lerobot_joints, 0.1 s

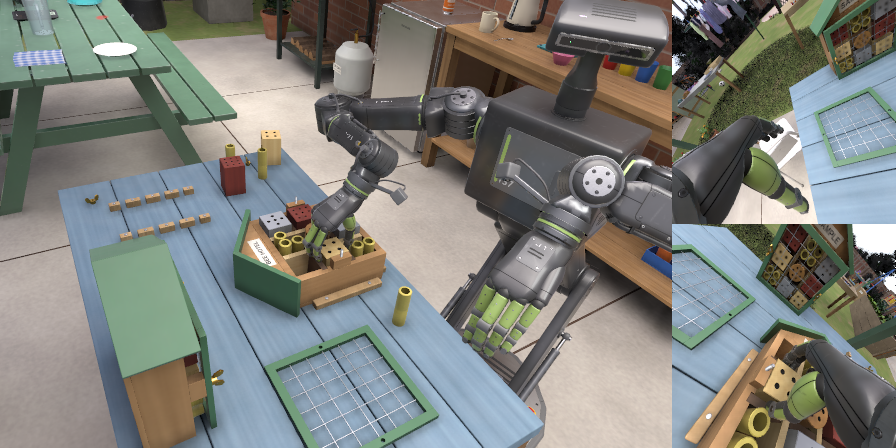R joints 65 61 -67 131 45 -91 76, 432 -232 94, -1 -1 -100, 98 -20 -1, 54, tips 17 12 125, 21 82 125, 4 82 125, -10 40 66, -21 39 60. L joints 107 45 -84 109 -105 87 -116, 501 162 267, 0 0 -100, -100 0 0, 96, tips 15 12 123, 21 -106 124, 4 -106 125, -13 -107 122, -28 -104 102. Torso joints 360. Base. Camera 1025 323 771, -59 -55 -60, -72 69 8
{"right_j1.pos": 64.7, "right_j2.pos": 60.5, "right_j3.pos": -67.3, "right_j4.pos": 131.3, "right_j5.pos": 45.2, "right_j6.pos": -90.6, "right_j7.pos": 75.9, "right_grip.pos": 57, "right_thumb_x.pos": 17.1, "right_thumb_y.pos": 12.3, "right_thumb_z.pos": 125.3, "right_index_x.pos": 21.0, "right_index_y.pos": 81.5, "right_index_z.pos": 125.1, "right_middle_x.pos": 3.9, "right_middle_y.pos": 81.7, "right_middle_z.pos": 124.9, "right_ring_x.pos": -9.8, "right_ring_y.pos": 40.0, "right_ring_z.pos": 66.2, "right_little_x.pos": -21.4, "right_little_y.pos": 39.3, "right_little_z.pos": 59.7, "left_j1.pos": 107.4, "left_j2.pos": 45.3, "left_j3.pos": -84.0, "left_j4.pos": 109.3, "left_j5.pos": -105.5, "left_j6.pos": 87.0, "left_j7.pos": -116.3, "left_grip.pos": 100, "left_thumb_x.pos": 15.1, "left_thumb_y.pos": 12.0, "left_thumb_z.pos": 123.1, "left_index_x.pos": 21.1, "left_index_y.pos": -105.6, "left_index_z.pos": 124.2, "left_middle_x.pos": 4.0, "left_middle_y.pos": -106.2, "left_middle_z.pos": 125.3, "left_ring_x.pos": -12.5, "left_ring_y.pos": -106.9, "left_ring_z.pos": 121.5, "left_little_x.pos": -28.1, "left_little_y.pos": -104.4, "left_little_z.pos": 102.2, "t1.pos": 360.0, "forward.pos": 0.0, "left.pos": 0.0, "turn_left.pos": 0.0}

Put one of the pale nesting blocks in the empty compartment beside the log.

{"right_j1.pos": 64.4, "right_j2.pos": 60.5, "right_j3.pos": -67.6, "right_j4.pos": 131.1, "right_j5.pos": 45.2, "right_j6.pos": -90.6, "right_j7.pos": 75.9, "right_grip.pos": 62, "right_thumb_x.pos": 17.1, "right_thumb_y.pos": 9.3, "right_thumb_z.pos": 125.4, "right_index_x.pos": 20.9, "right_index_y.pos": 83.2, "right_index_z.pos": 125.2, "right_middle_x.pos": 4.3, "right_middle_y.pos": 82.9, "right_middle_z.pos": 124.9, "right_ring_x.pos": -9.8, "right_ring_y.pos": 40.1, "right_ring_z.pos": 65.5, "right_little_x.pos": -21.5, "right_little_y.pos": 39.3, "right_little_z.pos": 58.9, "left_j1.pos": 107.5, "left_j2.pos": 45.2, "left_j3.pos": -84.0, "left_j4.pos": 109.2, "left_j5.pos": -105.4, "left_j6.pos": 87.0, "left_j7.pos": -116.3, "left_grip.pos": 100, "left_thumb_x.pos": 15.1, "left_thumb_y.pos": 12.0, "left_thumb_z.pos": 123.1, "left_index_x.pos": 21.1, "left_index_y.pos": -105.6, "left_index_z.pos": 124.2, "left_middle_x.pos": 4.0, "left_middle_y.pos": -106.2, "left_middle_z.pos": 125.3, "left_ring_x.pos": -12.5, "left_ring_y.pos": -106.9, "left_ring_z.pos": 121.5, "left_little_x.pos": -28.1, "left_little_y.pos": -104.4, "left_little_z.pos": 102.2, "t1.pos": 359.8, "forward.pos": 0.0, "left.pos": -0.2, "turn_left.pos": 0.0}
